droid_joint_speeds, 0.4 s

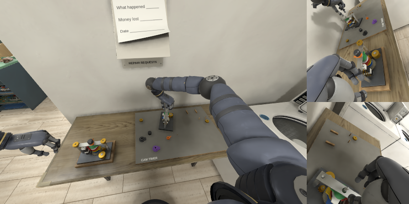R joints 92 28 -110 67 85 -108 156, 578 -300 1012, -2 0 -100, -49 -87 1, 15, tips 15 26 125, 15 68 126, 7 43 73, -10 40 65, -21 39 59. L joints 75 74 -82 94 123 -66 -68, 482 329 1044, 1 -7 -100, -20 98 -7, 18, tips 15 -30 124, 24 -63 126, 6 -63 125, -10 -40 66, -21 -39 60. Torso joints 788. Base. Camera 129 -29 1509, 71 -27 -65, -35 -94 0

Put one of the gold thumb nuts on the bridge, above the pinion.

[0.01, 0.00, -0.04, 0.01, 0.03, 0.02, 0.02, 0.84, 0.000, 0.000, 0.000, 0.000, 0.000, 0.000, 0.000, 0.000, 0.000, 0.000, 0.000, 0.000, 0.000, 0.000, 0.000, -0.01, 0.00, 0.00, 0.00, 0.00, 0.01, -0.01, 0.81, 0.000, 0.000, 0.000, 0.000, 0.000, 0.000, 0.000, 0.000, 0.000, 0.000, 0.000, 0.000, 0.000, 0.000, 0.000, 0.007, 0.000, 0.000, 0.000]
